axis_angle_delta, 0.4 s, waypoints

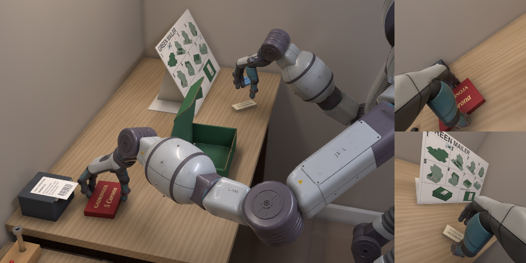R 586 -374 101, 2 -1 -100, 71 -71 2, 62, tips 21 17 153, 30 99 155, 5 99 154. L 884 245 27, 0 -1 -100, -100 3 0, 86, tips 22 -10 153, 29 -119 156, 6 -114 155. Base. Camera 327 1342 1028, 21 -81 -54, -97 -26 1

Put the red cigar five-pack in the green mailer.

right position: 0.0 0.0 0.0; gripper: 6.2; thumb: 0.0 0.0 0.0; index: 0.0 0.0 0.0; middle: 0.0 0.0 0.0
left position: -0.8 0.1 4.3; rotation: -0.09 -0.05 -1.00 0.4; gripper: 7.1; thumb: -0.1 -0.9 0.0; index: 0.0 0.0 0.0; middle: 0.0 0.7 0.0
base: 0.0 0.0 0.0
